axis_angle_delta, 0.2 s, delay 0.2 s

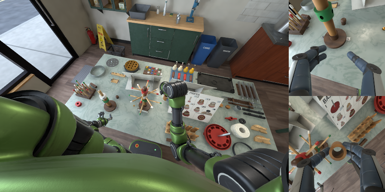R 463 -73 421, 18 -18 -97, -70 -71 0, 29, tips 0 -23 144, 12 22 146, -12 25 146. L 325 427 131, 71 23 -66, 7 -96 -26, 52, tips 0 35 145, 12 -34 147, -12 -34 146. Base. Camera 97 12 1009, 49 10 -86, 20 -98 0

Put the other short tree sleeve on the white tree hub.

right position: 0.1 0.1 0.0; rotation: -0.97 0.25 -0.03 0.1; gripper: 1.5; thumb: 0.0 2.5 -1.0; index: 0.0 -2.2 -0.8; middle: 0.0 -2.5 -1.0
left position: 0.0 0.1 -0.1; gripper: 5.2; thumb: 0.0 -0.1 0.0; index: 0.0 0.0 0.0; middle: 0.0 0.0 0.0
base: -0.1 11.5 0.0
